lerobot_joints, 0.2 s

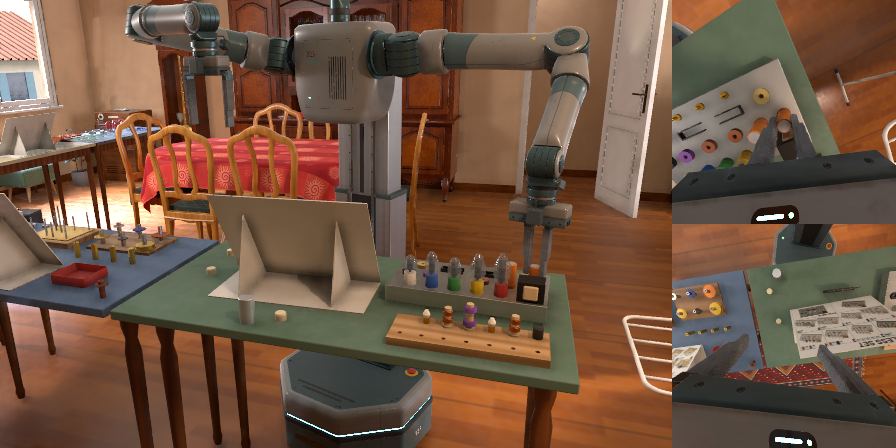R joints 106 32 -93 116 -76 89 -97, 512 -103 1235, 0 0 -100, 0 100 0, 128. L joints 76 101 -120 99 84 -46 -2, 260 701 896, 0 0 -100, 4 100 0, 25. Torso joints 880. Base. Camera 1522 1029 1394, -78 -56 -29, -58 81 -2
{"right_j1.pos": 105.5, "right_j2.pos": 31.6, "right_j3.pos": -93.5, "right_j4.pos": 115.6, "right_j5.pos": -76.1, "right_j6.pos": 88.6, "right_j7.pos": -96.5, "right_grip.pos": 100, "left_j1.pos": 76.1, "left_j2.pos": 100.7, "left_j3.pos": -120.3, "left_j4.pos": 99.2, "left_j5.pos": 84.3, "left_j6.pos": -46.0, "left_j7.pos": -2.0, "left_grip.pos": 20, "t1.pos": 880.2, "forward.pos": 0.0, "left.pos": 0.0, "turn_left.pos": 0.0}

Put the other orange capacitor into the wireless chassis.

{"right_j1.pos": 105.5, "right_j2.pos": 31.6, "right_j3.pos": -93.5, "right_j4.pos": 115.6, "right_j5.pos": -76.1, "right_j6.pos": 88.6, "right_j7.pos": -96.5, "right_grip.pos": 100, "left_j1.pos": 76.0, "left_j2.pos": 100.6, "left_j3.pos": -120.3, "left_j4.pos": 99.3, "left_j5.pos": 84.3, "left_j6.pos": -46.0, "left_j7.pos": -2.0, "left_grip.pos": 29, "t1.pos": 880.3, "forward.pos": 0.0, "left.pos": 0.0, "turn_left.pos": 0.0}
